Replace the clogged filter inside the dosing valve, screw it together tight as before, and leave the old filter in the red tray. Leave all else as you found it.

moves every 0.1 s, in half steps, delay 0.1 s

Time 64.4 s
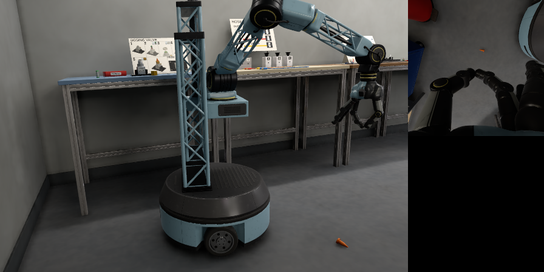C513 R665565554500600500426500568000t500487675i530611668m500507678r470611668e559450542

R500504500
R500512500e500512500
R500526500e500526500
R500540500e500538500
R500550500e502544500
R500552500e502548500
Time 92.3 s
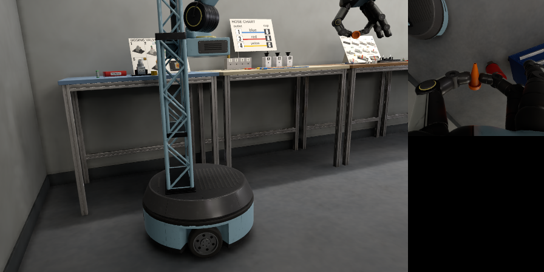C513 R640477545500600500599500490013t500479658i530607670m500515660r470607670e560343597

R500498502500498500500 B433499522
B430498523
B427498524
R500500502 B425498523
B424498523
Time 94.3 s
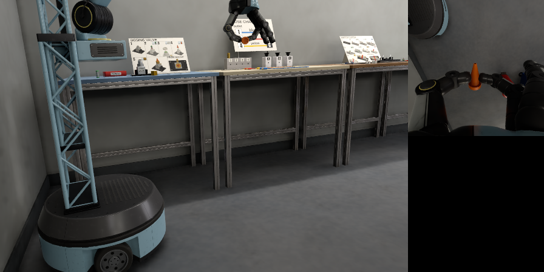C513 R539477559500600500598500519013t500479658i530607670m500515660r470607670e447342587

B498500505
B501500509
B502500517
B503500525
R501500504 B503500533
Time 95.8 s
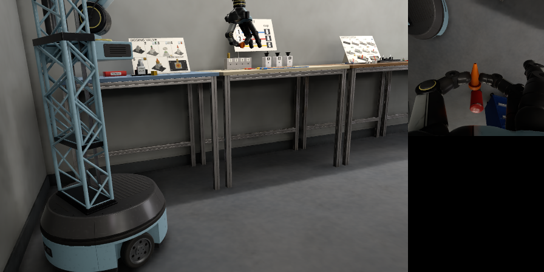C513 R545477640500600500582500558013t500479658i530607670m500515660r470607670e450343627

B509500583
B508500584
B508500584
B508500583
B508500581
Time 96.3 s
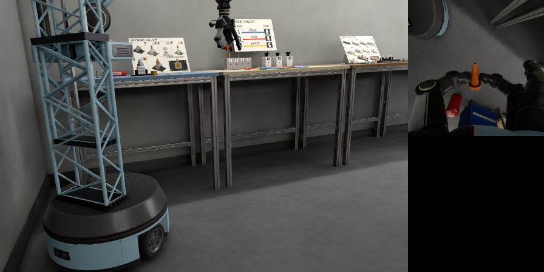C513 R527477700500600500559500581013t500479658i530607670m500515660r470607670e440343660

B508500579
B508500576
B507500572
B506500568
B506500562
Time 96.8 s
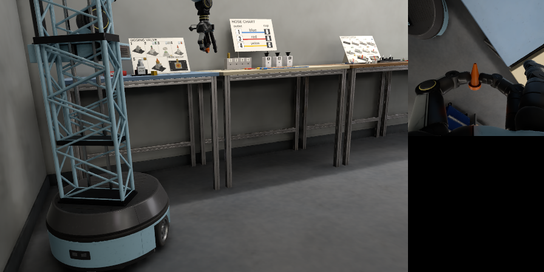C513 R501477739500600500537500593013t500479658i530607670m500515660r470607670e429343677

B506500556
R502500500 B506500550
B505500544
B504500537
R502500498 B503500529
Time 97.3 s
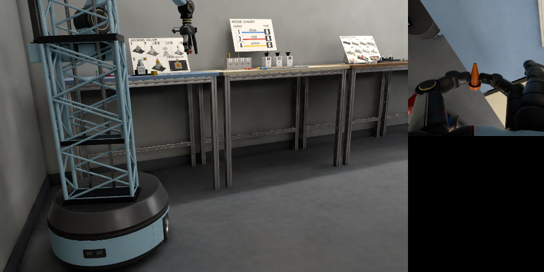C513 R474477766500600500519500598013t500479658i530607670m500515660r470607670e415343691

B502500520
B501500512
R502498498 B501500505
hold
R502500500
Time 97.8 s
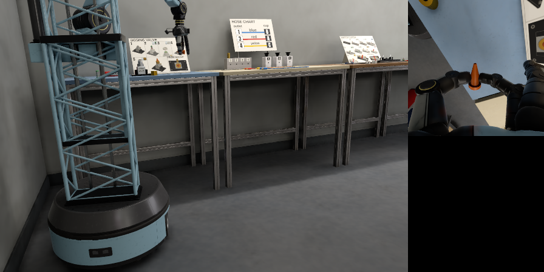C513 R464477773500600500512500599013t500479658i530607670m500515660r470607670e410342694

hold
Rt500503498m500497499
hold
hold
R500506502502500510500
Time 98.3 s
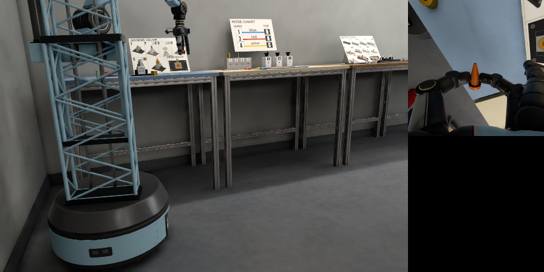C513 R464477773500600500512500599013t500479658i530607670m500515660r470607670e410343694

R500514502503500520500
R505522503505500530500
R503524504510500535500t500503498i500498501m500495497r500498501
R503524504512500536500t500504498i500496503m500494497r500495503
R504524501513500538500i500493504m500493497r500493504
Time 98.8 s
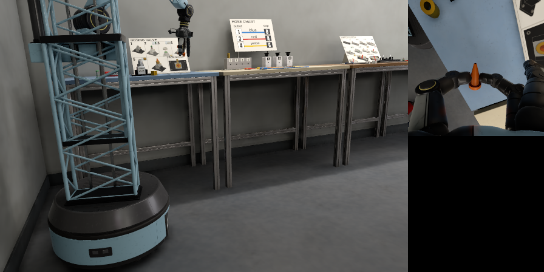C513 R464482774479598505512498599013t500479658i530606670m500515660r470606670e424349693

R503524504513498538500t500505498i500493504m500493497r500492504
R503524506513498538500i500493503m500492496
R503524506515498538500i500495503r500495502
R503526504515498538500i500496502
R503526504513498538500r500497501
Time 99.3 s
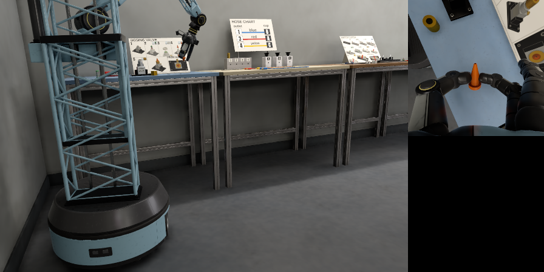C513 R464487775452587513512492599012t500479658i530598675m500515660r470598675e440360691

R501526504513496538500
R501526504511496539500
R503528504509496539500
R503528504507496539500
R499528506505496540500
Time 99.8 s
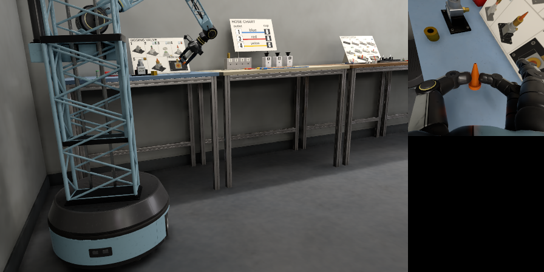C513 R464494776424562518512486598012t500479658i530595676m500515660r470595676e461384690

R501530504504496538500
R499534504504496534500
R499538504504498524500
R496536503
R496526503t500504498i500499500m500493497
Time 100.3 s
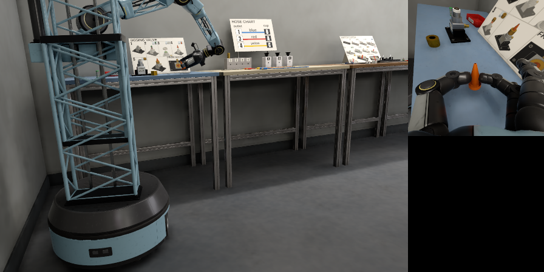C513 R463502778410539517513486598012t500479658i530595676m500515660r470595676e470405692

R498518500t500503499i500501500m500496498r500501500
R500514500t500502499i500505497r500506498
R500510500i500508496r500508496
R498506500i500508496r500508496
Ri500507496r500506496
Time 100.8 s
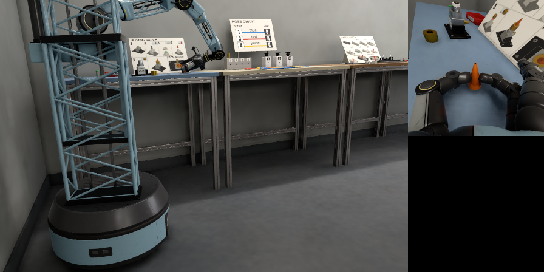C513 R463506778409539518513486598013t500479658i530599674m500515660r470599674e471408693

hold
Ri500503498r500503498
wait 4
R498498500
hold
hold
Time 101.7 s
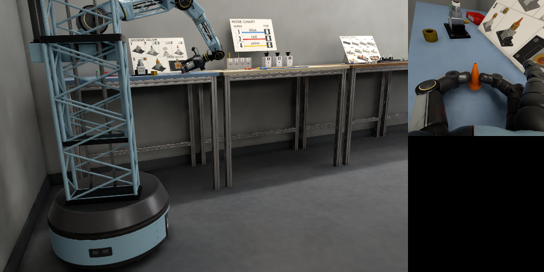C513 R463506778410539518513486598013t500479658i530606670m500515660r470606670e471407693

hold
Rt500501499m500498499
R500502500500498500500t500501500m500499500
Rt500499500m500501500
hold
Rt500498500m500501500
Rm500501500
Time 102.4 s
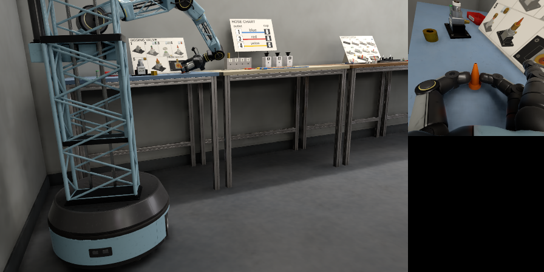C513 R463506778409539517512486598015t500478658i530606670m500516661r470606670e471408693

Rt500494500i500501499m500506500r500501499
R500498500t500492500i500510494m500510500r500510494
R504494499t500490501i500512492m500512500r500514491
R508490499i500512492m500510499r500514490
R513482496t500496500i500510492r500509493
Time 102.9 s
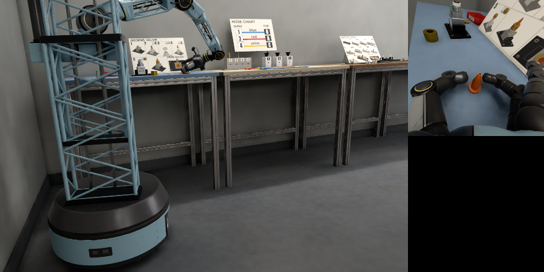C513 R463505778409539517512486598034t500470659i530615664m500527661r470617664e471408693

R515472495t500499499r500506495
R518460497i500505496m500501500
R514452498
R508458499
R502466500500498500500
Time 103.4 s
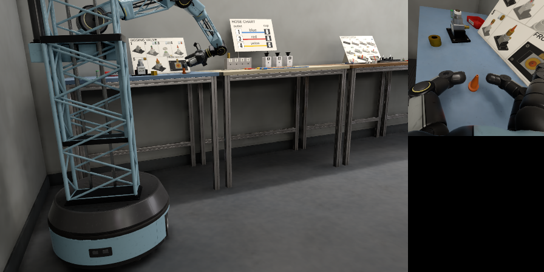C513 R467498777409539517512486598040t500467658i530625657m500531660r470624657e470404691

R496462501499488496500
R490448500498476488500
R469450499501462480500
R451462498502450475500
R434472495506438473500
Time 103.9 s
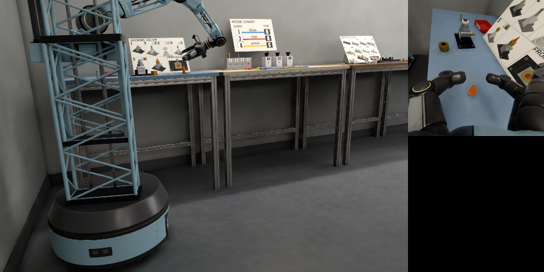C513 R465487776411546503496486599040t500467658i530625657m500531660r470624657e465397695

R424478493509430468500
R417480490515428467500
R415480490517428469500
R416480486519428470500
R416482486521426470500
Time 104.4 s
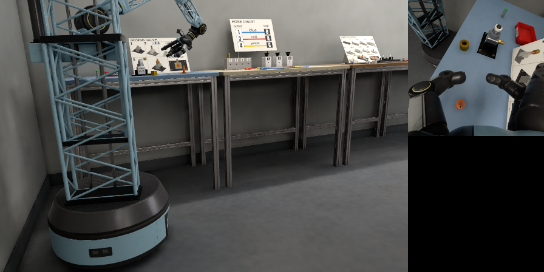C513 R447481773437569464439485578040t500467658i530625657m500531660r470624657e446380706

R416480486526426473500
R414480486529426477500
R416480482531428480500
R416482482534428484500
R419482479535428490500
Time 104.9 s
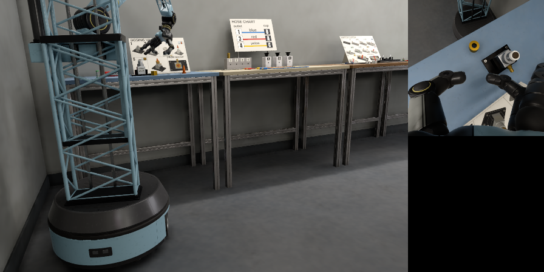C513 R424477769486589457401492515040t500467658i530625657m500531660r470624657e419351700

R421482479536428496500
R423480479535428502500
R425482478536428506500
R432488481532434509500
R440496484526442512500
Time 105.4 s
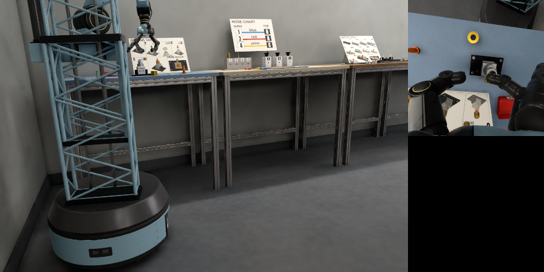C513 R407473765506598482410498456040t500467658i530625657m500531660r470624657e408336685

R458512489518454513500e509486460
R477524494512468512500
R493524497506482509500
R498516498503492506500
R500508500
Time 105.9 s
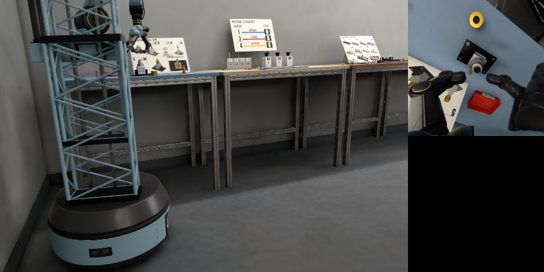C513 R397477763501600499434500425040t500467658i530625657m500531660r470624657e409333676

hold
R502502500500500500500
hold
hold
hold
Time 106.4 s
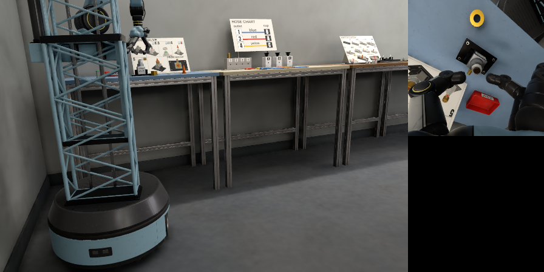C513 R397477763500600500434500425040t500467658i530625657m500531660r470624657e409333676

R496506501t500504500m500497500
R492516501t500501500m500499500
R490528500t500503499i500498502m500496499r500497503
R490534500t500502500i500500499m500498500r500500499
R492532499t500501500
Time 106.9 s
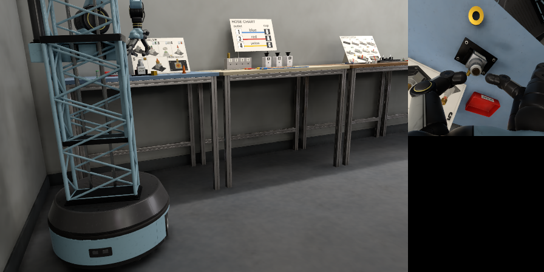C513 R395482763500600500434500425035t500470657i530623658m500528659r470624658e410335680

R496526501t500502500i500499501m500496499r500499501
R498518500t500501500i500503497m500499500r500503497
R500510500m500498500
R500504500m500500501
R500502500i500503497m500498500
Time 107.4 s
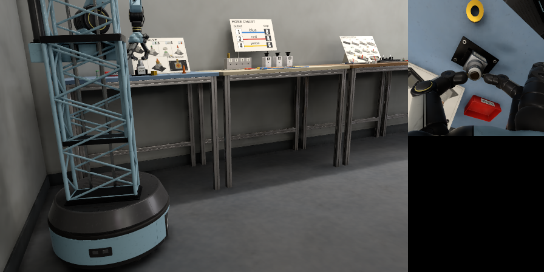C513 R395487763500600500434500425031t500471658i530621661m500526659r470621661e411336682

Rm500500501r500503497
Ri500503497
Rm500501500
Ri500503497r500503497
Rt500502500i500506495m500498500r500506495
Rt500505500m500495500
hold
